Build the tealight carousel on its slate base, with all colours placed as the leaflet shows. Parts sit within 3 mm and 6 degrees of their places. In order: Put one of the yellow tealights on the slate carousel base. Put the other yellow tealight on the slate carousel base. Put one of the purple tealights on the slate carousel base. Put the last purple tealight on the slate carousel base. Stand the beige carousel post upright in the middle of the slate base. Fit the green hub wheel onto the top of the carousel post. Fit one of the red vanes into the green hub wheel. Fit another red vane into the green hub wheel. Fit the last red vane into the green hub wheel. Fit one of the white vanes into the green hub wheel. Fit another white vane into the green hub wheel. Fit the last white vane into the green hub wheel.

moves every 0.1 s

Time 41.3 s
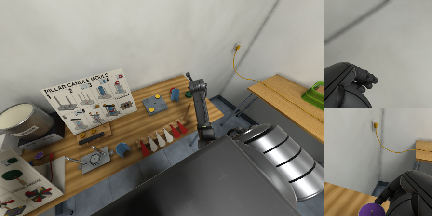C554 R546622386471579554588500548022t512515605i513561605m505538555r492535548l482535544e550621284 L372532293490483598599489508081t513510603i518411604m503411605r489410602l476412586e389597209 E473554

R439503535501487500500e482488532
R434504524501487500500e482490524
R431504511500487501500e481493516
R431504497500486501500
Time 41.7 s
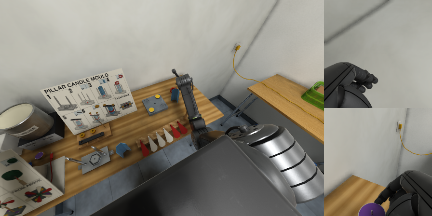C554 R525624396464579549580499560022t512515605i513561605m505538555r492535548l482535544e544618292 L372531293490483598599489508081t513510603i518411604m503411605r489410602l476412586e389597209 E473554

R431504485500486501500
R434505475501486500500
R436505468500486500500
R439509464500486501500e484507481
